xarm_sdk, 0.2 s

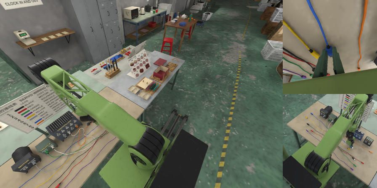R 637 -22 4, -3 -34 -94, 100 -9 0, 15. Base. Camera -12 133 1062, 40 -52 -75, -79 -61 0
arm.set_servo_cartesian([637.4, -22.3, 3.8, -179.9, 20.0, 85.0])
arm.set_gripper_position(122)
base.move(0.0, 0.0, 0.0)

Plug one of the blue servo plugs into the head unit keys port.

arm.set_servo_cartesian([637.5, -21.6, 7.3, -179.9, 20.0, 85.4])
arm.set_gripper_position(0)
